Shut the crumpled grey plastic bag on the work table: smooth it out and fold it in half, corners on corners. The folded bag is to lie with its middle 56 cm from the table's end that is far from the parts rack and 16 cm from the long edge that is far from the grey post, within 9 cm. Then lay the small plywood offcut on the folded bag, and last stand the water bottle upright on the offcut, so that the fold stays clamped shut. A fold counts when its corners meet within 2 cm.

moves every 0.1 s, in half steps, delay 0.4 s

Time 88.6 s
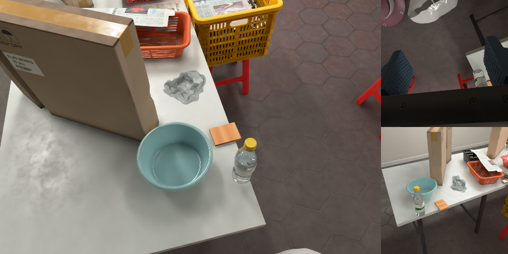C557 R557632221499600499400499506094e695507230

hold
R495500536501510504500
R489500591501526511500
R484500629499536516500
R482502641499540516500
R481502643497540516500
R481502643497540518500
R481502643496538520500
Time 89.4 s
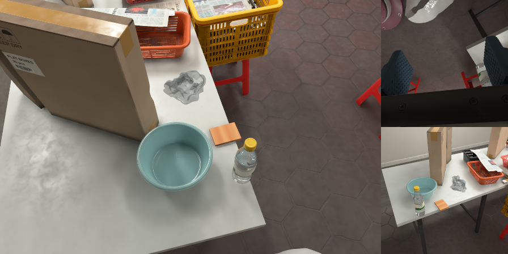C557 R555632236493600500403493521094e696507233

R479504642496538520500
R478504642495538517500
R478506642495536517500
R476506641492534519500
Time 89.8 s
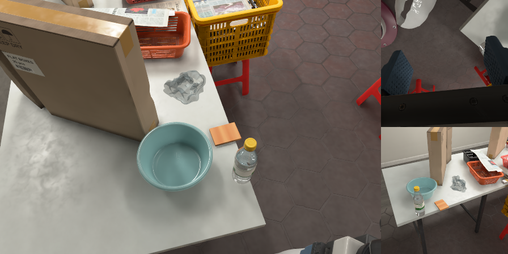C557 R551632266480598500414483548094e695508238

R474506640492534520500
R472508640492534520500
R470510639490534520500
R465510640490532520500
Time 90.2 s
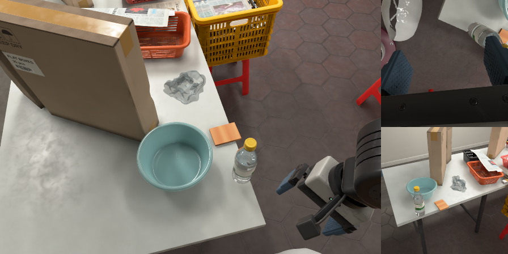C557 R546633295469595502432476569094e689509245

R464512639489530522500
R460512638489528522500
R456514637487526521500
R453516634486526519500
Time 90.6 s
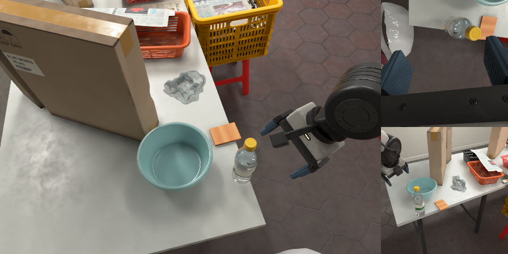C557 R540635324456590504454474585094e680513256

R449518633486526517500
R443520631486524512500
R440524628485522508500
R435526624486522504500
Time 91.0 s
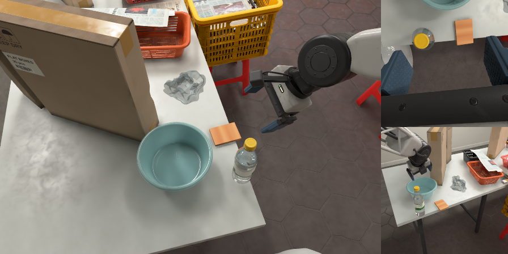C557 R531638353445583505475478594094e669520270

R428526620487522502500
R422528612487520502500
R420530603487518502500
R416530596489518503500
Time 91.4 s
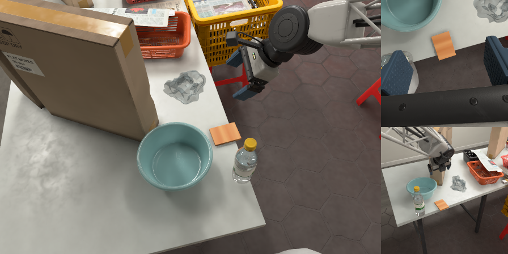C557 R519642380441581506492487599094e655530288

R413532586491514501500e429590566
R408532581493510502500e434608559
R404534575e433626555
R404536567e435634549
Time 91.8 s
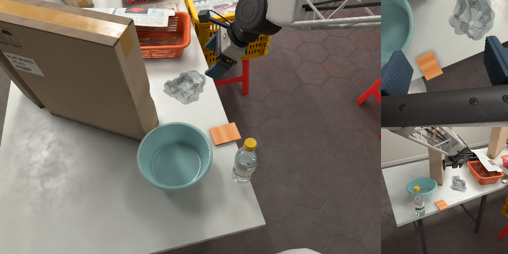C557 R503648402441581506506497600094e640545304

R433526540e455596530
R472510516
R493496502
hold
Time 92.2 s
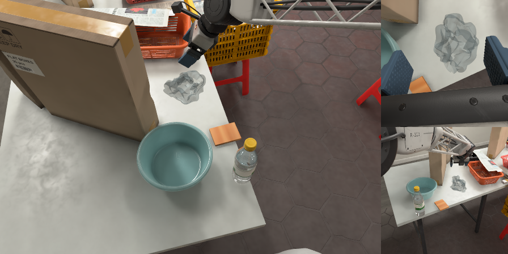C557 R484655418442581506510501599094e626570316

hold
R498526499498506487500
R496554501496514474500
R494568500493516469500
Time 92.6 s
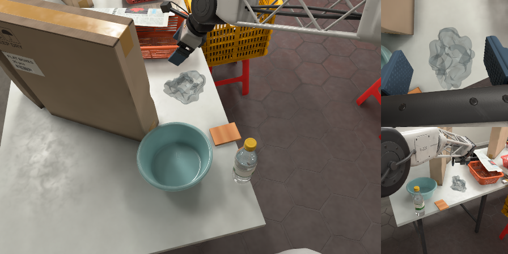C557 R480656420441581506511500599094e624575318

R496564499493516469500
R499564498495516467500
R498566499495516469500
R498560501496512478500
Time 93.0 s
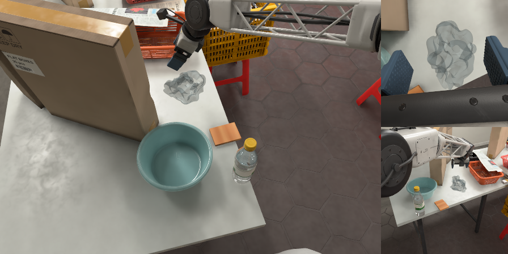C557 R480665420454588507518501598094e618580319

R498560499
R498554499
R500556500
R500556500
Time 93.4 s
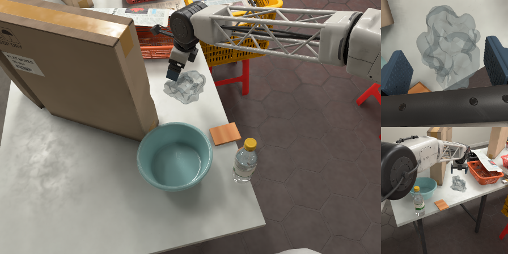C557 R479678420474596507529500596094e610590322

R498556499500500500500
R500558500
R500560500
R500558500
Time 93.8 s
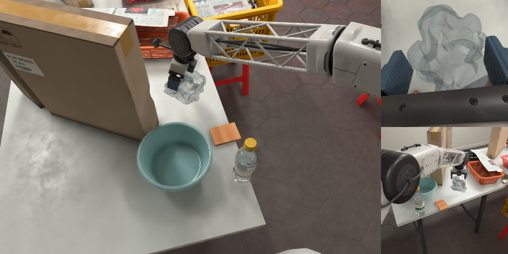C557 R479690420475596508529500596094e608595323

R501560498
R501562498
R500562500
R501548498498500499490
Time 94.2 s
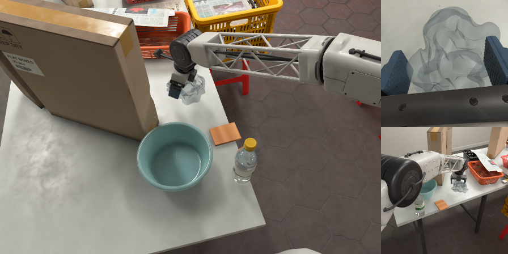C557 R479701420475596508529500596094e607600324

R501530498498500499460
R501516498498500501460
R501512498498500501460
R501510498498500501490
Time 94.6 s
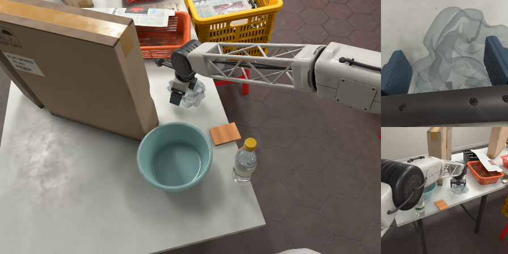C557 R479710420475597509529499596094e605605325

R499508498498500501490
R499506498498500501490
R500506500498500501490
R500504500498500501460
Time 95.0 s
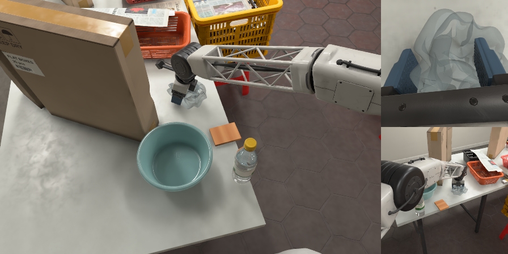C557 R479711420476597509529499596058e605605325

R500504500498500501490
R499504498500500500490
R500504500500500500490
R500504500499500502490
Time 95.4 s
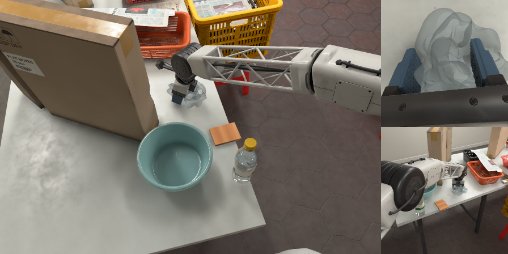C557 R479712420475597508529500596051e605605325

R500504500498500501490
R499504498498500499490
R500504500500500500490
R500504500499500502490
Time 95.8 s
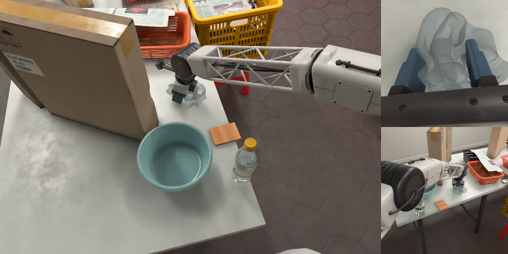C557 R479712420475597508529499596043e605605325

R500504500499500502490
R499504498498500499490
R499504498498500499490
R500504500499500502490
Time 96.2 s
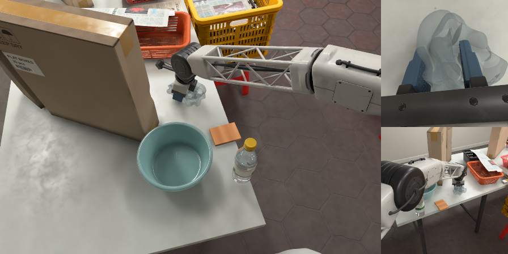C557 R479712420475597508529499596035e605605325

R500504500499500502490
R501506498499500502490
R499506498498500499490
R501506498498502499490
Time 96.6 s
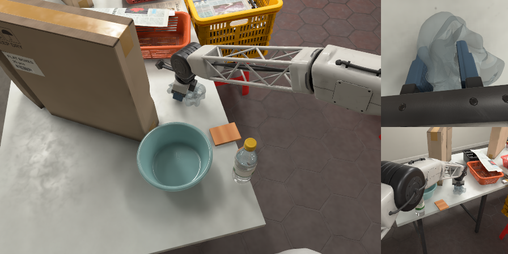C557 R479711420475597508529499596028e605605325

R500506500499502502490
R500506500499500502490
R499506498498500499491
R499506498498500499492
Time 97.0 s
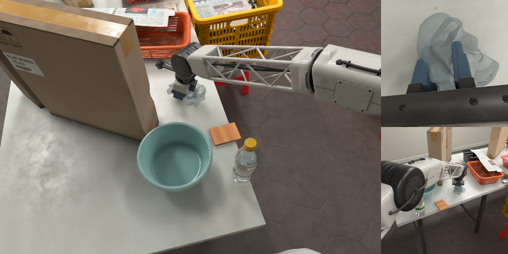C557 R479711420476597508529500596019e605605325

R500506500499500502493
R500506500499500502493
R501506498500500500494
R501506498500500500495
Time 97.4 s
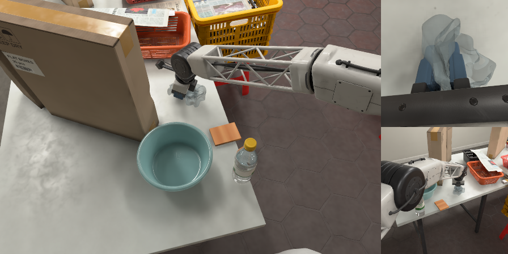C557 R479711420476597508529500596013e605605325

R500506500499500502495
R500506500499500502495
hold
hold
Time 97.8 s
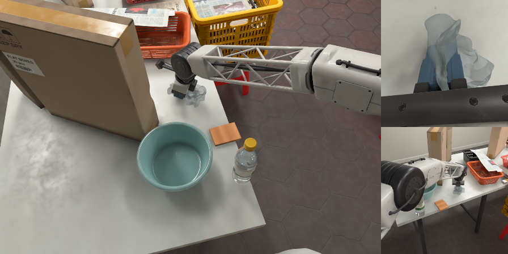C557 R479711420476597508529500596009e605605325

R500506500
hold
hold
R500500500500500500500
hold
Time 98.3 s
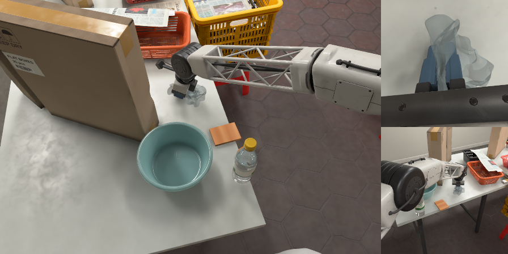C557 R479711420475597508529500596007e605605325

hold
hold
hold
R500500500500500500500
hold
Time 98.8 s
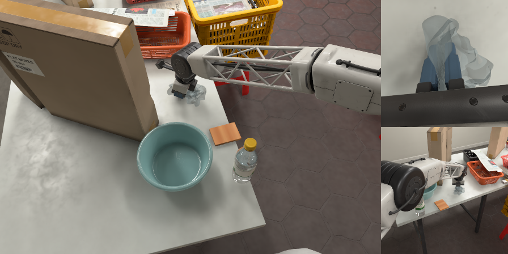C557 R479711420476597508529500596006e605605325

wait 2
R500502500500500500540
R500504500499500502540
R498506499499500502540
R498506499499500502540
R500502500500500500540
R500500500500500500540
R500500500500500500540
R500500500500500500538
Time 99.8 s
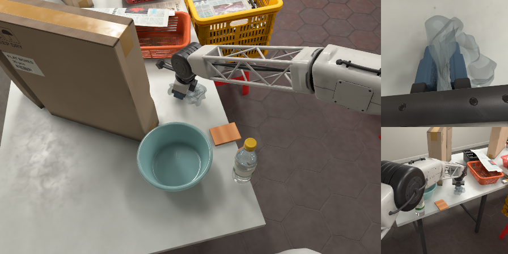C557 R479712420475597508529500596030e605605326

hold
hold
hold
hold
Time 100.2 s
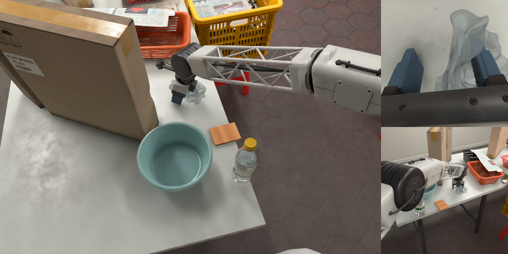C557 R479712420476597508530500596078e605605325

hold
hold
hold
R500500500
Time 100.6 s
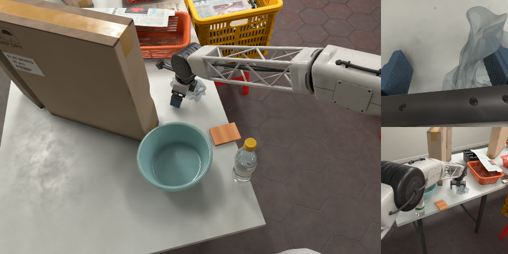C557 R479712420476597508530500596094e605605325

R500498500
hold
R500486500
R500458500
R500428500
R500418500
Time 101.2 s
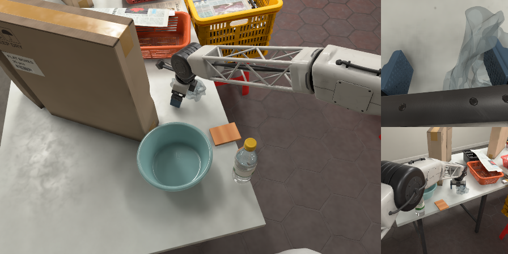C557 R479711420476597508529500596094e605605325

R502424499501500504500
R505426497503500511500
R507422498506500521500
R511426497508500528500
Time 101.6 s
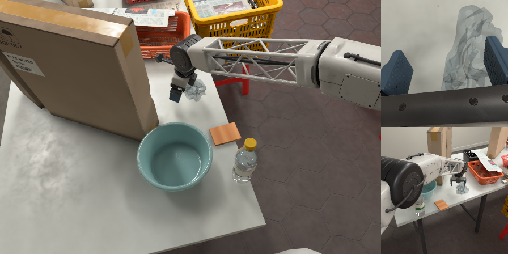C557 R479699420475597508529500596094e607599324

R513440498509500526500
R509466499504500516500
R502492499
R500500500500500500500
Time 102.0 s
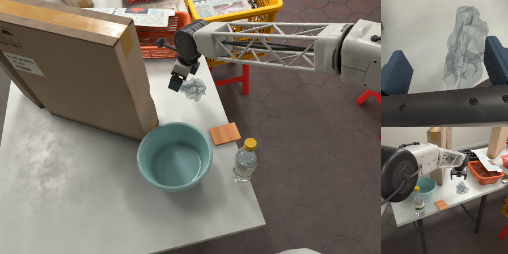C557 R480684419463592512529500596094e614586320

hold
hold
hold
R518514501495504488500
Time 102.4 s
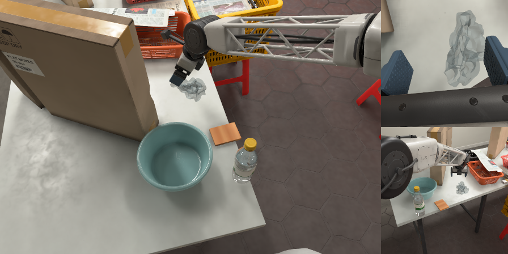C557 R481679419457589513529500596094e617582319

R539528503489510474500
R549534505487514467500
R547532504487514467500
R543534503487514467500
R537538503487512469500
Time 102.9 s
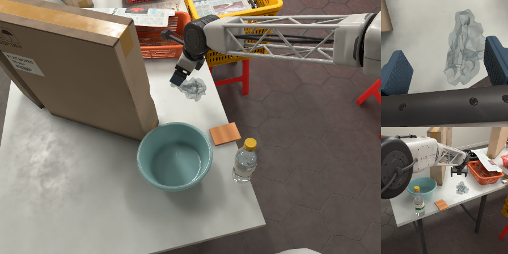C557 R484681419462592512531500595094e616583320

R529542502492508477500
R520548502495504488500
R511550499497502495500
R506554500
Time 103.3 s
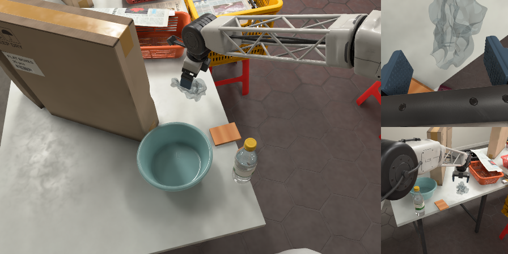C557 R494689420488599505542501591094e614588323

R501558498
R500558500
R500558500
R500554500
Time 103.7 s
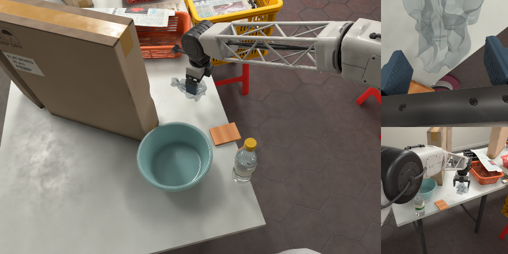C557 R497698420494600503544500590094e612593325

R500534500
R500512500
hold
R500502500500500500460
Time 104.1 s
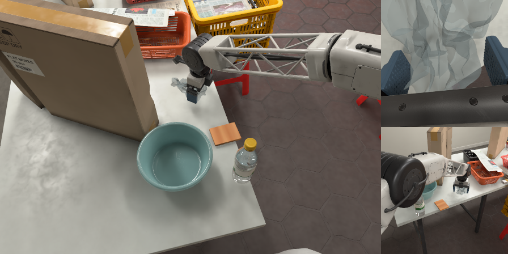C557 R497710420494600503544500590094e610598327

R500500500500500500460
R500500500500500500460
hold
hold
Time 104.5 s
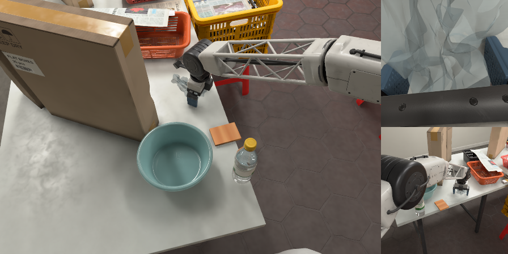C557 R497713420494600503544500590094e610599327

R500502500500500500490
R500502500500500500490
R500502500500500500490
R500500500500500500490
R500500500500500500460
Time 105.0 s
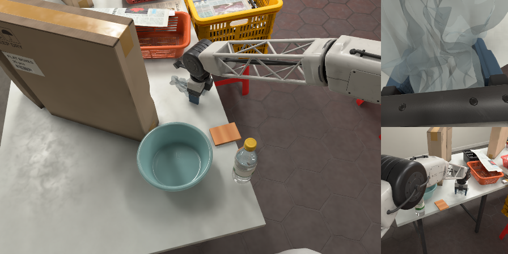C557 R497713420494600503544500590056e610599327

R500500500500500500490
R500502500500500500490
R500502500500500500490
R500500500498500499490
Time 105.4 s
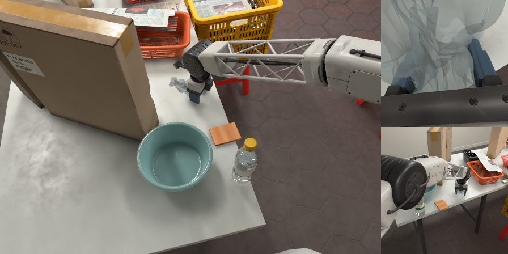C557 R497713420494600504544500590048e610599327

R500500500498500499490
R500502500500500500490
R500502500500500500490
R500500500500500500490
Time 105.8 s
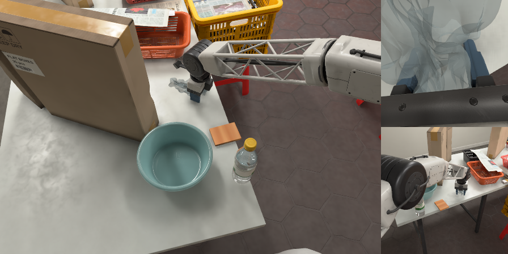C557 R497713420494600503544500590039e610599327

R500500500499500502490
R499502498499500502490
R500502500500500500490
R500502500500500500490
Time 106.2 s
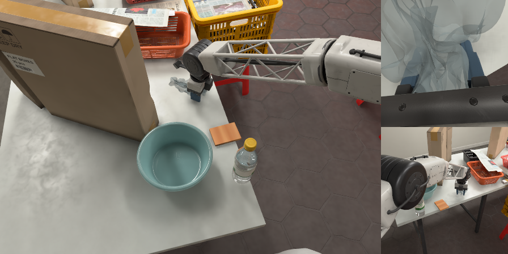C557 R497713420494600503544500590033e610599327

R500502500500500500490
R500502500500500500490
R500502500500500500490
R500502500500500500490
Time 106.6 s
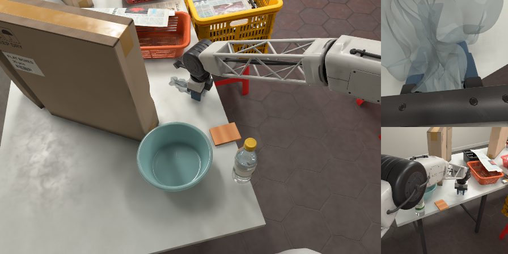C557 R497713420493600503544500590030e610599327

R500502500498500499490
R500502500498500499491
R500502500500500500492
R500502500500500500493
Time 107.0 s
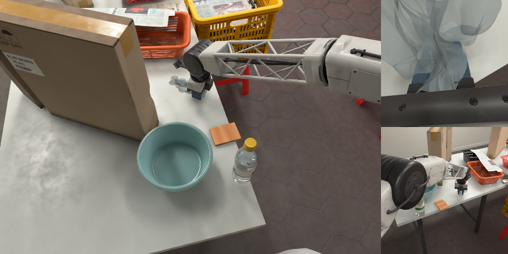C557 R497713420493600503544500590018e610599327

R500502500500500500494
R500502500501500498495
R500502500501500498495
hold
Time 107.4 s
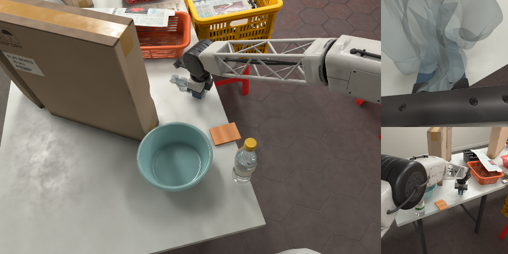C557 R497713420493600503544500590011e610599327

hold
hold
R501504498498500499540
R501504498498500499540
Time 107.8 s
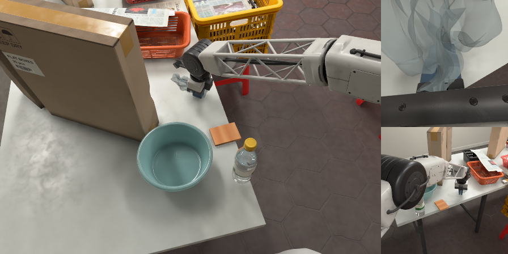C557 R497713420494600504544500590003e610599327

R500502500500500500540
R500502500500500500540
R500500500500500500540
R500500500500500500540
R500500500500500500540
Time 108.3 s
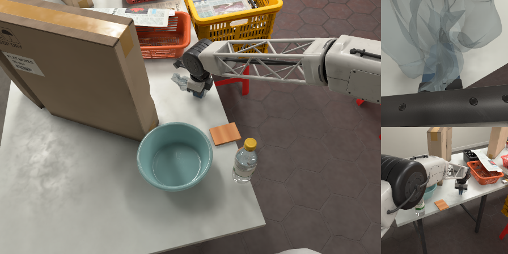C557 R497713420494600503544500590017e610599327

R500500500500500500540
R500500500500500500540
R500500500500500500532
hold
